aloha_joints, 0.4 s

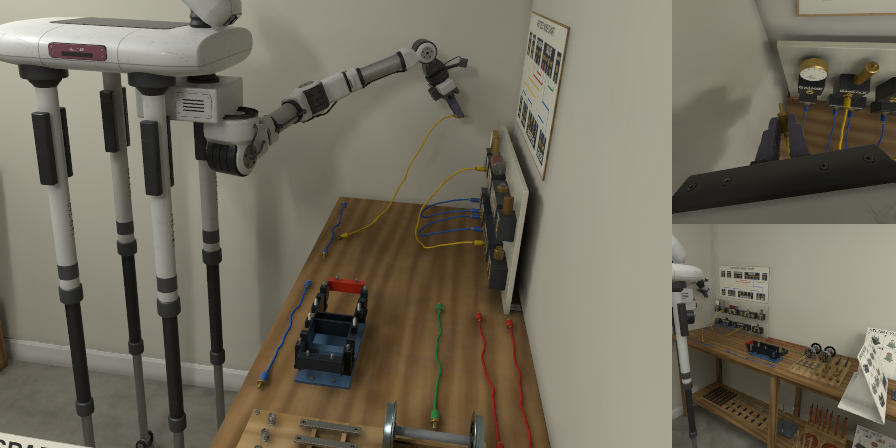R joints -73 102 71 54 93 78 -2, 800 500 327, 54 20 -82, 34 -94 -1, 12. Torso joints 684. Base. Camera 740 -1475 717, -14 92 -37, 98 17 4
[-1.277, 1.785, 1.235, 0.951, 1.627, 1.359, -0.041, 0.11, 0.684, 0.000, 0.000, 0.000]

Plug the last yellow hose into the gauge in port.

[-1.301, 1.633, 1.243, 1.033, 1.589, 1.283, 0.193, 0.00, 0.684, 0.000, 0.000, 0.000]
